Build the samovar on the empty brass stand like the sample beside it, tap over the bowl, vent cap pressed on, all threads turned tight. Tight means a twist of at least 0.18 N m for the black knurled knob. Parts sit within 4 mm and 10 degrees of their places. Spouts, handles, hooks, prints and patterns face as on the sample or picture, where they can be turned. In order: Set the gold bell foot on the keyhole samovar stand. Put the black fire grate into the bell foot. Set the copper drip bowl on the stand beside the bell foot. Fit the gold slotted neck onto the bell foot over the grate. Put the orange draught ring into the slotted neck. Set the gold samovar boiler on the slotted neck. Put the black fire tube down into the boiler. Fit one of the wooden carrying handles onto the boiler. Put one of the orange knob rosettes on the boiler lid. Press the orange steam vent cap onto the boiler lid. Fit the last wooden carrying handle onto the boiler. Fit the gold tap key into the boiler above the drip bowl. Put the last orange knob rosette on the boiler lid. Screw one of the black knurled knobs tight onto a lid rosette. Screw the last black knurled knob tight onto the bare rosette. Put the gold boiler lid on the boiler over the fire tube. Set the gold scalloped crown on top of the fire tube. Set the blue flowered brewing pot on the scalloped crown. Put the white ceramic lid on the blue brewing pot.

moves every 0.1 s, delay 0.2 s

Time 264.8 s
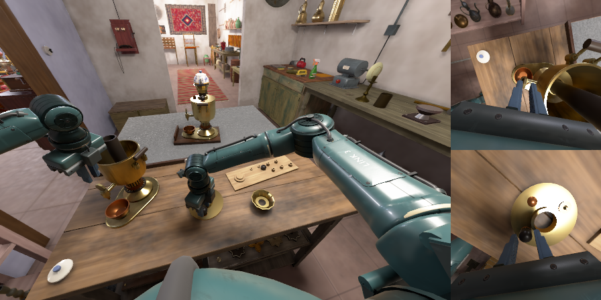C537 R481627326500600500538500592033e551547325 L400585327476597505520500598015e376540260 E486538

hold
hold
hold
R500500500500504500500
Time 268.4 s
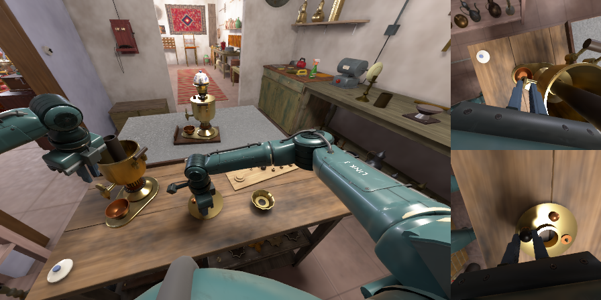C537 R481627326499600500462500593024e554556324 L400585327476597505520500598015e376540261 E486538

R500501499500500500510
R500500499500496500508
R500500500500478500500
R500499500500458500500
R500499500499450500500
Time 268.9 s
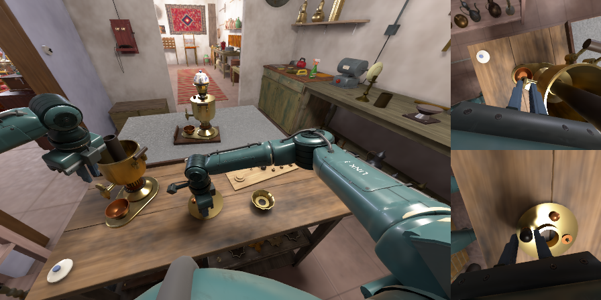C537 R481627326499600500456500590032e554555324 L400585327476597505520500598015e376540260 E486538

R500500500499449500500
R500500500500448500500e498494501
R500500500500448501500
R499499500500448501500
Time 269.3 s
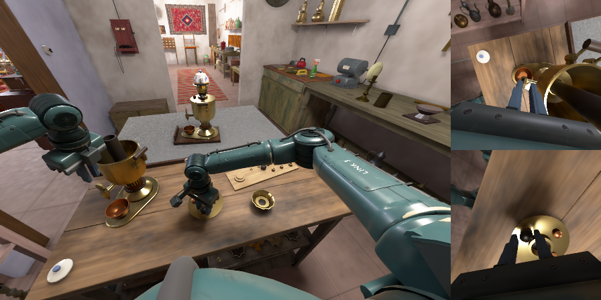C537 R481627326500600499407500536032e553554324 L400585327476597505520500598015e376540260 E486538

R500500500500449500500e498493501
R500500500500449500500
R500500500500448500500
R500500500500449500500
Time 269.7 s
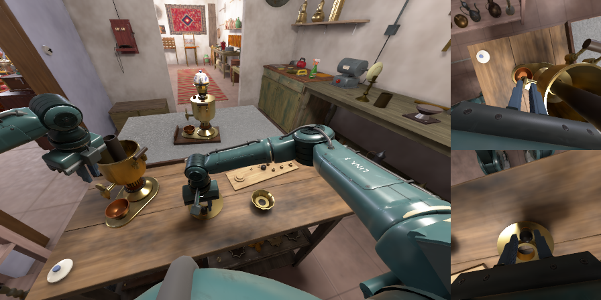C537 R481627326500600499409500459032e552552325 L400585327476597505520500598015e376540260 E486538

R500500500500449501500e498494501
R500500501500448501500
R500500500500448500500
R500500500500449500500
